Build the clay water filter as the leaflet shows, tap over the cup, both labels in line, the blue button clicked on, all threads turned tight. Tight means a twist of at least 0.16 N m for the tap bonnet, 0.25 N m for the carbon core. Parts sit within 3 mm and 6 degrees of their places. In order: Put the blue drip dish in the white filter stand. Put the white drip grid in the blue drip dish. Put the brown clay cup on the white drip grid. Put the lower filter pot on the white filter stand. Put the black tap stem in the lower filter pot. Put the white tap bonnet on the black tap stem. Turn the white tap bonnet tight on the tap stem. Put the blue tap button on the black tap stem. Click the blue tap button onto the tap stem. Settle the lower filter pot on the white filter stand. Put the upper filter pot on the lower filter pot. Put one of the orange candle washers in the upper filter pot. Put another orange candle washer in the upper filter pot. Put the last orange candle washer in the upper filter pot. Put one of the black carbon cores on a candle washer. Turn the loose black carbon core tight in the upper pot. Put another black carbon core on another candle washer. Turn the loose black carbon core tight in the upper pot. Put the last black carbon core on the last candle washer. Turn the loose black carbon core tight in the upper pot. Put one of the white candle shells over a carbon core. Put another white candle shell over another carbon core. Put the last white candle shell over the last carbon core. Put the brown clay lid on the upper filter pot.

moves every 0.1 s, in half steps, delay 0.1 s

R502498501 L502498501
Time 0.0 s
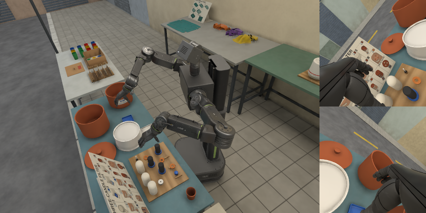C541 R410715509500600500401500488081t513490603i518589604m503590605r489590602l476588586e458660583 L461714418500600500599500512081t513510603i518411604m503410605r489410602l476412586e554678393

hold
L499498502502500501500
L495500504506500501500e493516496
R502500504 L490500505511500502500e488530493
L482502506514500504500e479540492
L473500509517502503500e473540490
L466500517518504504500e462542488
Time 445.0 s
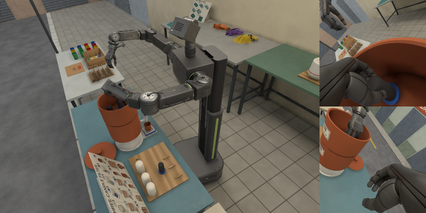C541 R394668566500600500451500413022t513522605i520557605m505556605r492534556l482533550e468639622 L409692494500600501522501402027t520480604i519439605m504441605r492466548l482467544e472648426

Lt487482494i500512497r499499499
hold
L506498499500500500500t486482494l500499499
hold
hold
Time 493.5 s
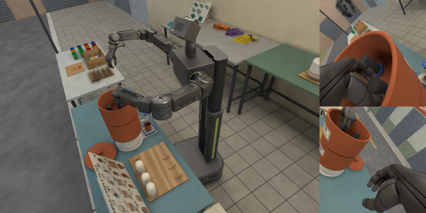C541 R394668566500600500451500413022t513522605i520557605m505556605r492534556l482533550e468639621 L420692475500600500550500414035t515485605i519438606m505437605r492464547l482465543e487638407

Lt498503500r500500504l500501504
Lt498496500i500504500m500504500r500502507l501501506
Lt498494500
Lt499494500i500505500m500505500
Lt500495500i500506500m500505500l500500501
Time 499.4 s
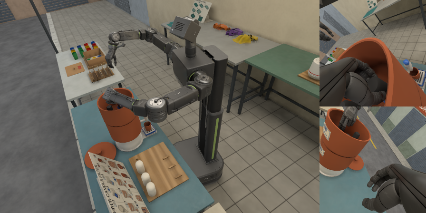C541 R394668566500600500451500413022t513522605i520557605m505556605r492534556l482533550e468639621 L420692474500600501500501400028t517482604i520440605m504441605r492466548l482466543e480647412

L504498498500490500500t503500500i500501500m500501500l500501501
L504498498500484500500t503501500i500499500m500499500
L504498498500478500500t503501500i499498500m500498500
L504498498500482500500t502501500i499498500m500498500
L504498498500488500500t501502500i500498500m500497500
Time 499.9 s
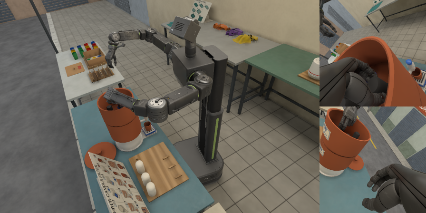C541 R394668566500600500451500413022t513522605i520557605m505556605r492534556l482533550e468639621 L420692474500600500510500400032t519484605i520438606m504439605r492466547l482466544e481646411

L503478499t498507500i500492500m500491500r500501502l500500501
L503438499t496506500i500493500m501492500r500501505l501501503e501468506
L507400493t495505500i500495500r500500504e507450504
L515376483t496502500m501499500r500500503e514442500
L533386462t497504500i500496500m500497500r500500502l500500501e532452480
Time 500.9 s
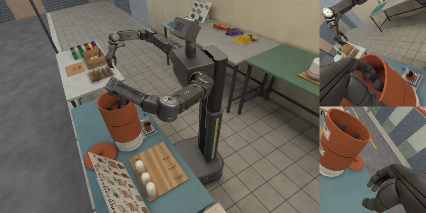C541 R394668566500600500451500413022t513522605i520557605m505556605r492534556l482533550e468639621 L431669459499600500514500401063t513499605i520423606m505423605r492467554l482467548e494635401

L544536372498500499500l500500502e573522451
L528536369e562508465
L513540366e544502478
L502548369e527506486
L496566382e513518491
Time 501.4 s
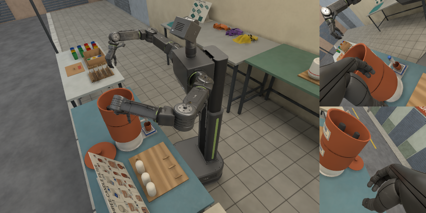C541 R394668566500600500451500413022t513522605i520557605m505556605r492534556l482533550e468639621 L438677432500600500514500401064t513499605i520423606m505423605r492467555l482467550e509640390

L494586400e499530494
L496610427e493542496
L497626456e487548499
L499634478e486552500
L501638494e483552504
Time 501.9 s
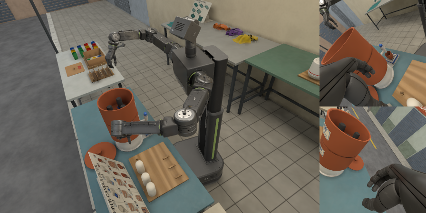C541 R394668566500600500451500413022t513522605i520557605m505556605r492534556l482533550e468639621 L437697415500600500513500401064t513499605i520423606m505423605r492467555l482467550e511646389

L503638499e481554507
L503640499
L503638499
L503638499
L503632502
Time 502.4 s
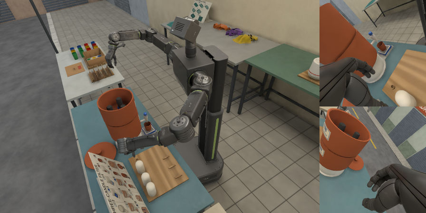C541 R394668566500600500451500413022t513522605i520557605m505556605r492534556l482533550e468639621 L437727414500600500513500401064t513499605i520423606m505423605r492467555l482467550e507658390

L503622502
L504600500
L503576499e479540522
L502548501e485524517
L502524501e486512510
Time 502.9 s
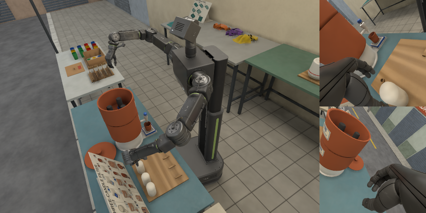C541 R394668566500600500451500413022t513522605i520557605m505556605r492534556l482533550e468639621 L437749414500600500514500401064t513499605i520423606m505423605r492467555l482467550e503671395

hold
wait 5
L502498501
hold
hold
L503516502
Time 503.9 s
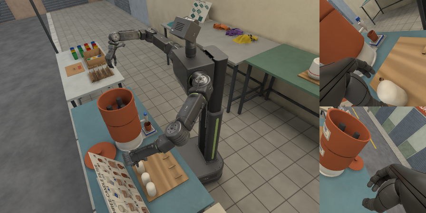C541 R394668566500600500451500413022t513522605i520557605m505556605r492534556l482533550e468639621 L437751414500600500514500401064t513499605i520423606m505423605r492467555l482467550e502672396

L505532503
L505546503
L505546503
L503542502502500501500
L502536501
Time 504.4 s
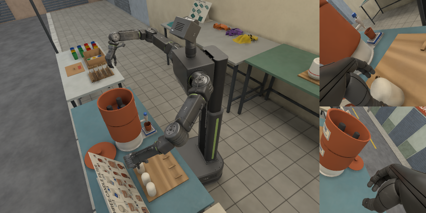C541 R394668566500600500451500413022t513522605i520557605m505556605r492534556l482533550e468639621 L437759415500600500514500401064t513499605i520423606m505423605r492467555l482467550e500677398

L502530501
L502520501500500500500
L503512499
hold
hold
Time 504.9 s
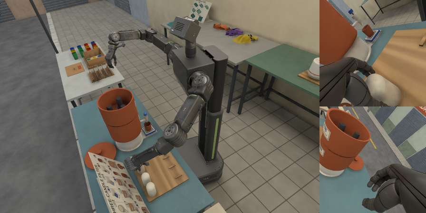C541 R394668566500600500451500413022t513522605i520557605m505556605r492534556l482533550e468639621 L437764415500600500513500401064t513499605i520423606m505423605r492467555l482467550e499680400

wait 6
L502458501
L502416501e516444467
L503380499e525424457
L506368501e530420460
L510364506501496498500e532426464
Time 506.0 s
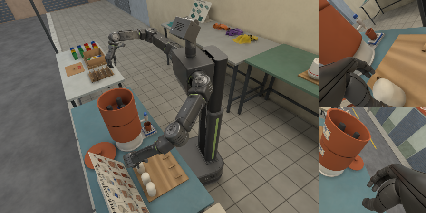C541 R394668566500600500451500413022t513522605i520557605m505556605r492534556l482533550e468639621 L437751415500600500514500401064t513499605i520423606m505423605r492467555l482467550e503670394

L513362513501492498500t500498500i500501500m500503500e537430467
L522368525501486498500t500496500i500504500m500505500e553434467
L533372537500480500500t500496500e558436468
L544382554500474500500t500496500i500504500m500505500
L554392564503468499500t500496500i500504500
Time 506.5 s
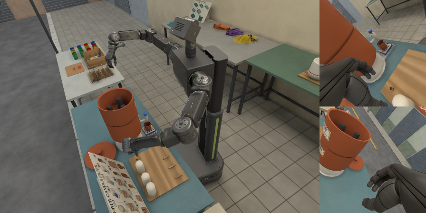C541 R394668566500600500451500413022t513522605i520557605m505556605r492534556l482533550e468639621 L441723419500600499522500402056t513496605i520426606m505427605r492467555l482467550e515655387

L561402576503462499500t500496500
L566412583503456499500i500501500m500502500
L567418589501454498500t500490500i500504500m500506499r500499499l501500498
L563420591503452499500t500498500i500501500m500501500r499500500l501500500
L552422587503454499500m500499500
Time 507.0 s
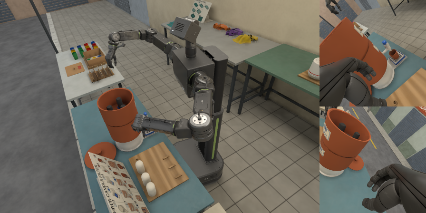C541 R394668566500600500451500413022t513522605i520557605m505556605r492534556l482533550e468639621 L452705434500600499546500411047t513491605i520430606m505432605r492466555l482467550e528649384

L540422584503454499500t500503500r500500501l500500501
L522422578503452499500t500502500
L508422574503452499500e465448514
L490422569502452501500
L474422564500452500500
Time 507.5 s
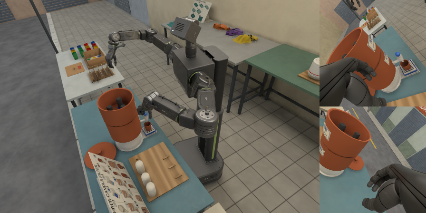C541 R394668566500600500451500413022t513522605i520557605m505556605r492534556l482533550e468639621 L459688451500600500574500432047t513490605i520431606m505431605r492466556l482467550e530643384

L457422558500452500500
L440422555503452499500
L426422551502452501500
L412422546502452501500
L404424544502452501500e416428577
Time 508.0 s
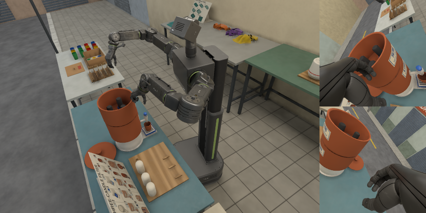C541 R394668566500600500451500413022t513522605i520557605m505556605r492534556l482533550e468639621 L449672463501600500592499461047t513490605i520431606m505431605r492466556l482467550e514628392

L399430541502452501500e420434587
L397452540499454502500e421448590
L400484536499454502500e422468588
L418538529499464502500e428496570
L441582520501474503500e438520546
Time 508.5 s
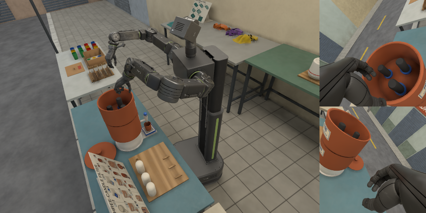C541 R394668566500600500451500413022t513522605i520557605m505556605r492534556l482533550e468639621 L428660472501600500600499494047t513490605i520431606m505431605r492466556l482467550e497615409

L470608507501486503500e454536521
L488608500
L502590497
L504564498
L504536498
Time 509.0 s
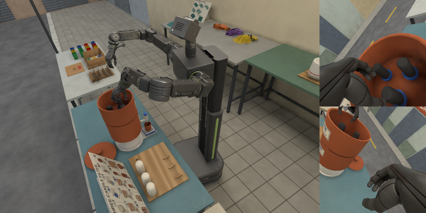C541 R394668566500600500451500413022t513522605i520557605m505556605r492534556l482533550e468639621 L420679475500600500600500506047t513490605i520431606m505431605r492466556l482467550e487621415

L503516499
hold
hold
hold
hold
hold
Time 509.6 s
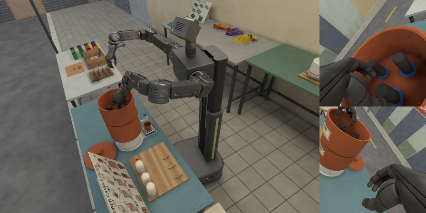C541 R394668566500600500451500413022t513522605i520557605m505556605r492534556l482533550e468639621 L420683475500600500600500506047t513490605i520431606m505431605r492466556l482467550e486623415

hold
L502500497
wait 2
L505516496
L505532496500498500500
L505542496
L502538497
L504530498
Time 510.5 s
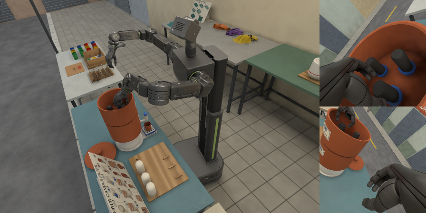C541 R394668566500600500451500413022t513522605i520557605m505556605r492534556l482533550e468639621 L420688474500600500600500507047t513490605i520431606m505431605r492466556l482467550e485625414

L503522499
Le497500505
hold
hold
Lt500497500i500502500m500503500
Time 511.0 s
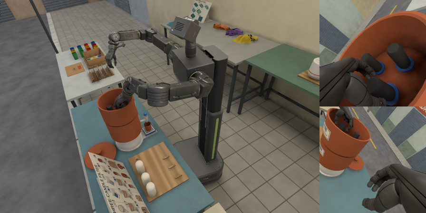C541 R394668566500600500451500413022t513522605i520557605m505556605r492534556l482533550e468639621 L420692475500600500600500507047t513490605i520431606m505431605r492466556l482467550e484627415

Lt500492500i500508500m500508500
Lt500492500i500509500m500509500
Lt500494499i500503499m500502499r500500499
Lt500499500i500503500m500501500r499500500
Lt500499500i500502500m500501500
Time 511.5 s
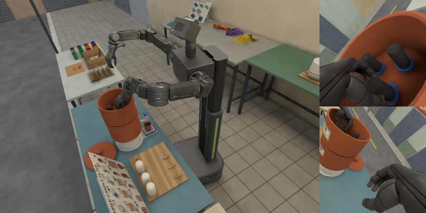C541 R394668566500600500451500413022t513522605i520557605m505556605r492534556l482533550e468639621 L420692474500600500600500507033t513483604i520438605m505437605r492466555l482467550e484626415

Lt500491498i499507499m500506499r500500499l500500499
Lt501482496i499510498m500509498r500500497l500500498
L504500498500504500500t502479494i499511497m500510497l501500498
L504498498500522500500l501500498
L504498498500542500500t502480494i499511497m500510497r500500498l501499498
L504498498500558500500t501480495r500500498
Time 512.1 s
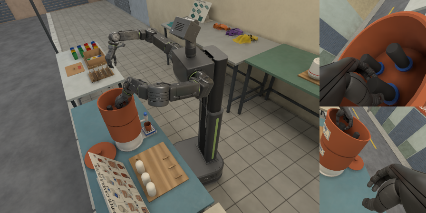C541 R394668566500600500451500413022t513522605i520557605m505556605r492534556l482533550e468639621 L420692474500600500600500501029t514481604i520440605m505440605r491466553l483467548e484627414

L503498499502564501500t499480494r500500498l500500498
L504498500502566501500t496480494i499512497r500500498l500500498
L504498500502564501500t493480494r500500498e515516476
L504498498502546501500
Lt490481494r500499498l500499498
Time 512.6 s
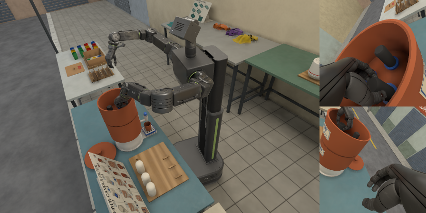C541 R394668566500600500451500413022t513522605i520557605m505556605r492534556l482533550e468639621 L420692475500600500591500458027t520480604i520441605m504441605r492466550l482467545e488630408

hold
Lt487482494
hold
Lt487482494i499509498m501510497r500499499l500499499
L501498494500504500500
L502498497498510499500
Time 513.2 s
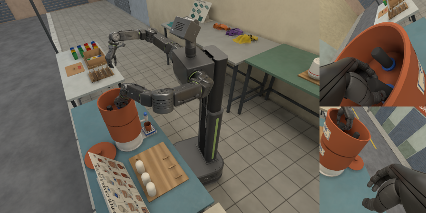C541 R394668567500600500451500413022t513522605i520557605m505556605r492534556l482533550e468639621 L420692475500600501588501452026t519480604i520442605m504440605r492465548l482465543e489631407

L504498498498512499500
hold
hold
hold
hold
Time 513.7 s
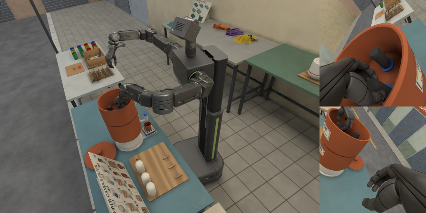C541 R394668567500600500451500413022t513522605i520557605m505556605r492534556l482533550e468639621 L420692475500600500585500448026t518480604i521443605m505440605r492465547l482465542e489632407

L504498498500500500500
Lt487482494i499507498m501511496r500499500
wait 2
L501498494500494500500t493484496i499505499m500510497
L503498492500488500500t495493499i500502500m500505499
L501498491499480502500t500501500i500499500m499500500
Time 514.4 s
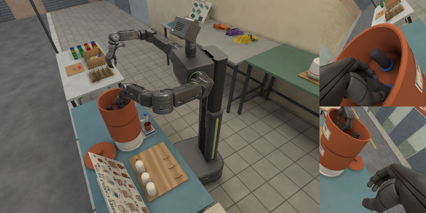C541 R394668566500600500451500413022t513522605i520557605m505556605r492534556l482533550e468639621 L420692475500600500586500449026t517480604i520443605m505440605r492464547l482465542e488631407

L499500490499474502500i500499500m500499500
L499500490498458499500t500502500i500499500m500499500
L500500493500438500500t499502500i500499500m500498500
L501500494500424500500t499503500i499497500m500496500e479474537
L502498497499422502500t496507500i499493500m500495500r500502502l500501503
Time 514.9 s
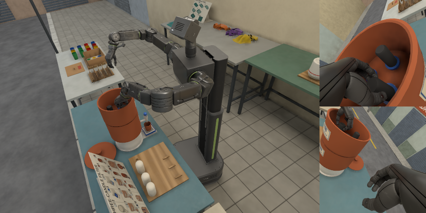C541 R394668566500600500451500413022t513522605i520557605m505556605r492534556l482533550e468639621 L420692474501600500595499470032t519483604i521439605m505437606r492464547l482465542e488629409

L501498498499444502500t495506500i498493500r500501502l500501502
Lt496504500i499495500m501499500r500502506l501502505
L503498499t497501500i500499500r500501504l500501502
Lt498496500i500503500m501503500r500501506l501501505
Lt499494500i500509500m500506500
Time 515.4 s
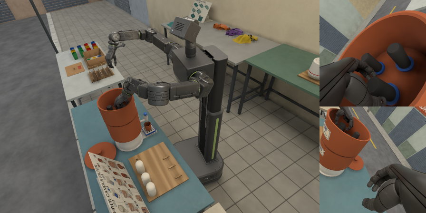C541 R394668567500600500451500413022t513522605i520557605m505556605r492534556l482533550e468639621 L420692474500600500600500506044t514489604i520432605m505433606r492466552l482467547e484626415

Li500505500
Lt500496500i500505500m500506500l500500501
Lt500496500i500501500m500505500
Li500503500m500502499
Lt501488498i499506499m500505498r500500498l500500498
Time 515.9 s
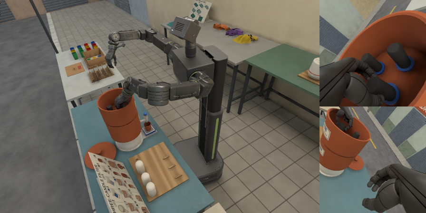C541 R394668566500600500451500413022t513522605i520557605m505556605r492534556l482533550e468639621 L420692474500600500600500506031t513483605i520439606m505440606r492466556l482467550e484626415

Lt502481495i499510498m500509496
L504498498500502500500t502480494i499510497r500500497l501500498
L504498498500520500500t502479494i499512497m499511496l501500498
L503498499500542500500r500500498
L503498499500558500500r500500498l500500498
L503498499500564500500t499479494r500500498l500500498
L503498499502566501500e516516475
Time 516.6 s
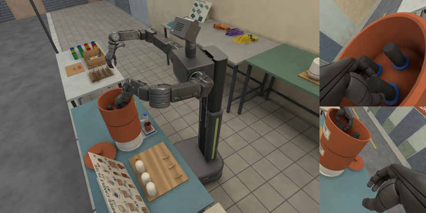C541 R394668566500600500451500413022t513522605i520557605m505556605r492534556l482533550e468639621 L420692474500600500599500488028t516482604i520440605m504442605r492466552l483467547e486628412

L504498500502564501500t494479494i499513497m501508497r500500498l500500498
L503498502502546501500
Lt492480494m502507498r500500498l500499499
L504498500500510500500
L504498500t490480494r499499499l500499499
